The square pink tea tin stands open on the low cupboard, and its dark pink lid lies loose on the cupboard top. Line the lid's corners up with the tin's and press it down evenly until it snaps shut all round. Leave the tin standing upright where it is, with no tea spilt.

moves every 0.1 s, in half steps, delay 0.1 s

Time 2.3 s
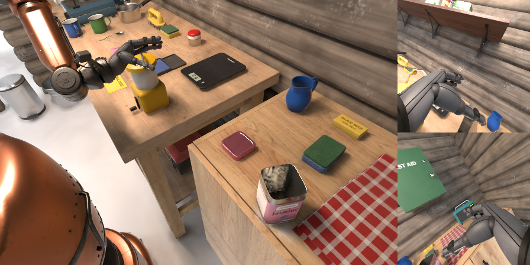C545 R503571240547510588588488454081t513490603i518589604m503590605r489590602e446498208 L462571385599511493490523403081t513510603i518411604m503411605r489410602e378525408

hold
Lt500501500i500498500
Lt500507497i500492496m500495498r500498499
Lt500514493i500486492m500490494r500492496
Lt499517489i500481487m500482488r500488493
Lt500515488i500485489m500487490r500482488
Lt499509492i500490491m500491493r500487490
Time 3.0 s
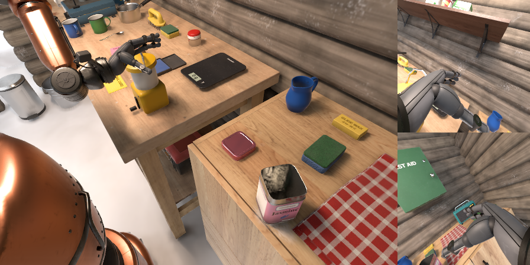C545 R503571240547510588588488454081t513490603i518589604m503590605r489590602e446498208 L462571385599511493490523403081t513522598i518400599m503401600r489403599e378525408

Lt501504495m500494495
Lr500497496
Lt501500500i500502501m500499500r500501500
L508500496502502504500t500496504i500507505m500505504r500505504
L520504489508506510500m500505504r500504504
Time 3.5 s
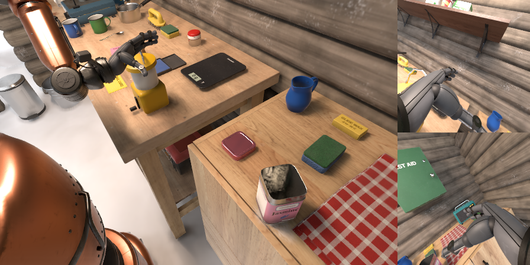C545 R503571240547510588588488454081t513490603i518589604m503590605r489590602e446498208 L462571385599512493490524403081t513531589i518391591m503390592r489391589e378525408

L534508482515512517500t500496504i500505504m500505504r500504504
L549512475520518524500t500497502i500504503m500505504r500504503
L558518469525522531500
L565524465528524536500t500498501
L568526464528526536500t500497502r500501501
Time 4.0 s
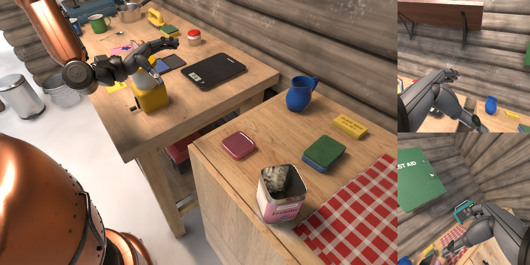C545 R503571240547510587588488454081t513490603i518589604m503590605r489590602e446498208 L473575379594531483473534410081t513526594i518398596m503398598r489397594e384519403

L568530464530526538500t500499501i500502501m500501500
L565536465530524538500t500492504i500506503m500504501
L563540465529524535500t500499500i500501500m500501500
L555538470526522533500i500498499m500499500
L546534476522520528500t500502499
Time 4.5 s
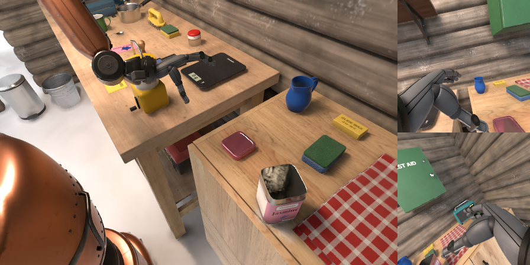C545 R503571240547510587588488454081t513490603i518589604m503590605r489590602e446498208 L492587369569568477437541433081t513520597i518402598m503401599r489398595e397512393

L532528481517516521500
L523522487513510516500t500501500
L513514492508506510500
L505506496
L500500500502500501500
